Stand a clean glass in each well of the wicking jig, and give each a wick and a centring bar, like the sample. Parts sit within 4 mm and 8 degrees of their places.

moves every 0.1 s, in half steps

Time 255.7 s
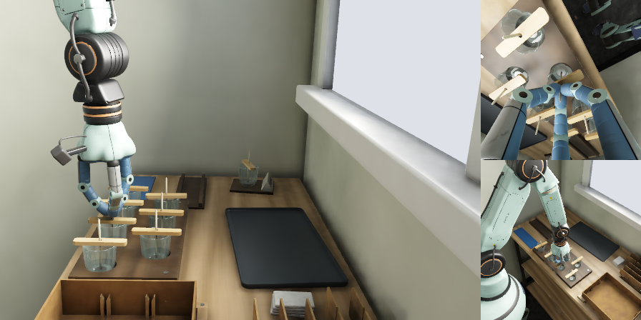C514 R446572450505600503453500588002t500491646i507504645m493504646e414428453

R494502510t500494500i506503500m494504500
R493500512t500494501i505503501
R495500509
hold
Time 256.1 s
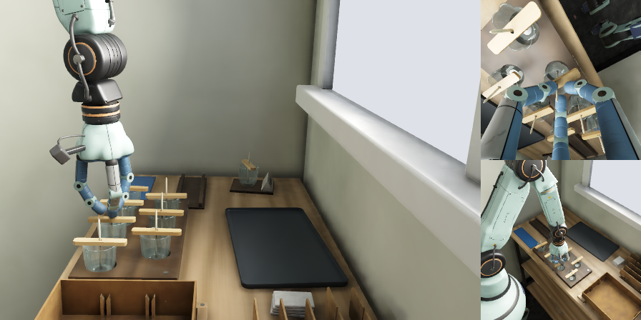C514 R445573452505600503453500588013t500485647i512507646m488508646e414428454

hold
R501500497
R501500497
R503500496
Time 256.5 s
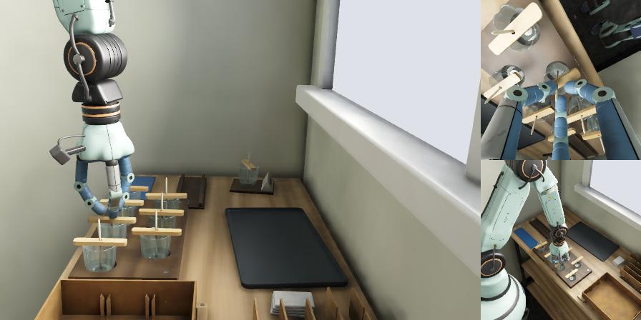C514 R445573451505600503453500588014t500484647i513507646m487508646e414428454

R503500496
R502500495
R502500495
R504498494
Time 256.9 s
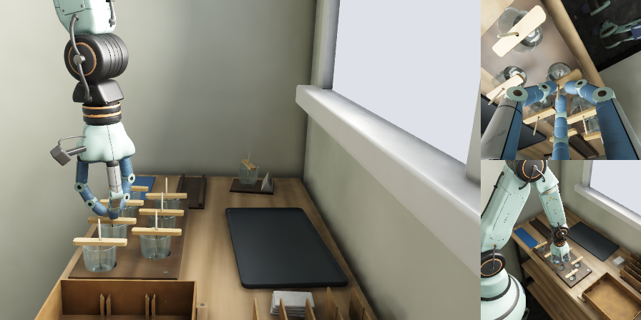C514 R446573450505600503453500588014t500484647i513507646m487508646e414428453

R504492494
R504474494
R502452495
R500432487
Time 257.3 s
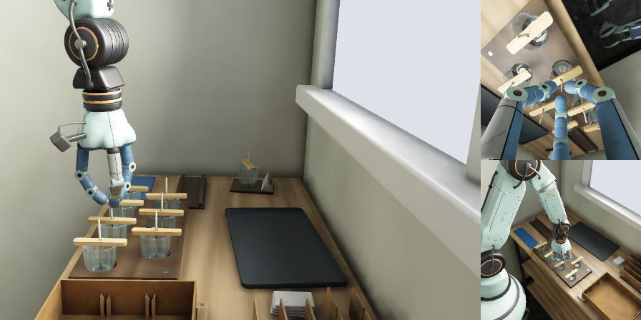C514 R447565449505600503453500588014t500484647i513507646m487508646e409425453

R500424473499500503500
R501448448498500505500
R504480427496500506500
R506510421
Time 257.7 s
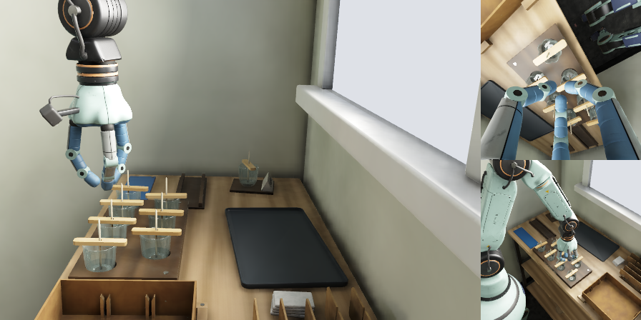C514 R447556436502600501453500588014t500484647i513507646m487508646e400420451

R506528430497500504500
R503534452497500504500
R501532475
R500518491498500501500
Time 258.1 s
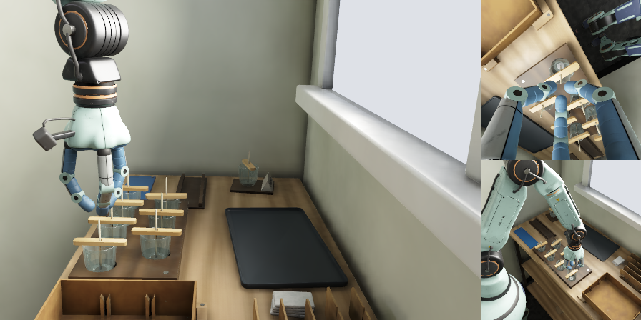C514 R447563427500600501453499588014t500484647i513507646m487508646e407424445

R499506498
hold
hold
R500518500
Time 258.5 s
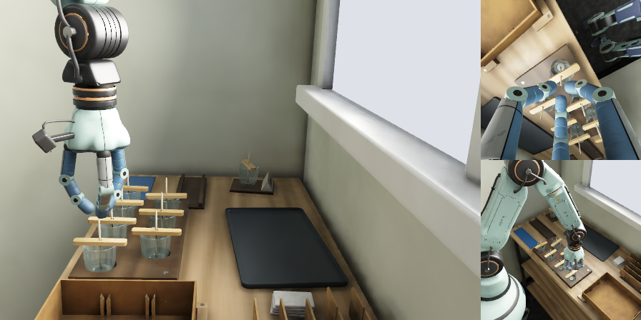C514 R447563427500600500453500588014t500484647i513507646m487508646e408425445

R498536501
R498540501
R500532500
R500518500
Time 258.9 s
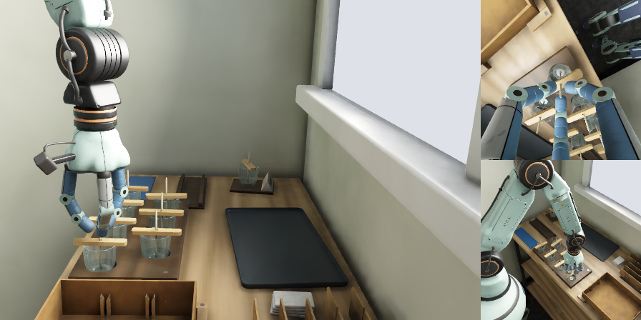C514 R447571427500600500453500588014t500484647i513507646m487508646e414429443

R500506500
hold
hold
Rt500506499i496498500m504497500
hold
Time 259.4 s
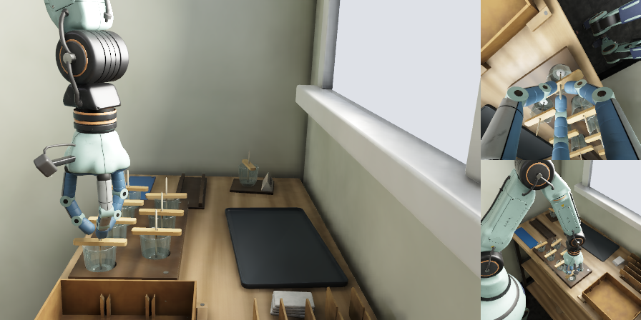C514 R447571427500600500453500588011t500487646i512507646m488507647e414429443

Rt500505500i496498500
Rt500504500i496498500m504498500
Rt500504500i496498500m504498500
Rt500505500i496498500m504498500
